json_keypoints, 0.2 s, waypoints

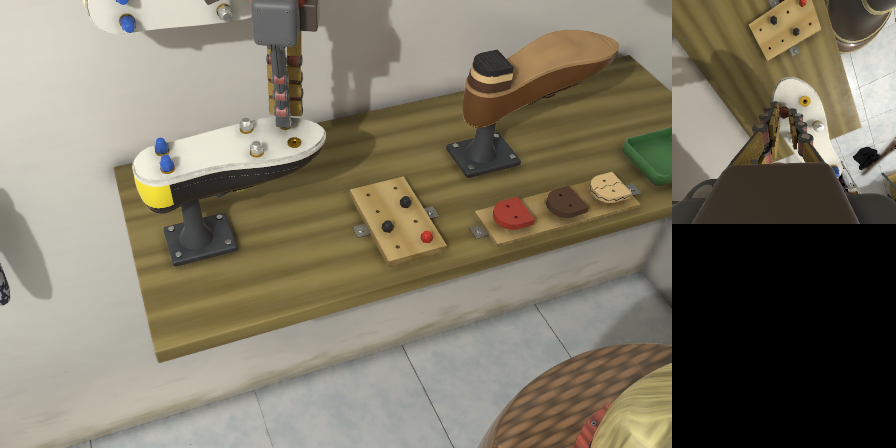R 660 93 196, 0 0 -100, -85 53 0, 14. Camera -60 391 787, 61 -32 -72, -45 -89 1
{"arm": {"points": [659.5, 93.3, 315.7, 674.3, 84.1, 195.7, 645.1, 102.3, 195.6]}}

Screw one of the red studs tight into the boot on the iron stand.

{"arm": {"points": [659.1, 92.7, 316.3, 679.2, 80.7, 196.5, 641.2, 104.0, 196.1]}}
